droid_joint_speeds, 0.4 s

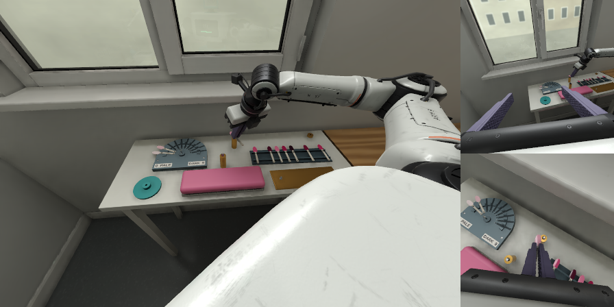R joints 84 78 -81 122 -112 78 56, 481 -367 105, 45 -8 -89, -18 -98 0, 6. L joints 25 52 48 144 -71 94 17, 327 237 367, 70 -64 -33, -67 -74 2, 128. Torso joints 277. Base. Head -40 45. Camera 133 -52 469, 55 -45 -71, -64 -77 0

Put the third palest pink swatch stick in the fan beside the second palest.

[0.11, -0.71, -0.11, -0.44, -0.03, 0.00, -0.03, 1.00, 0.00, 0.00, 0.00, 0.00, 0.00, 0.00, 0.00, 0.00, 0.000, 0.000, 0.000, 0.000, 0.00, 0.00]
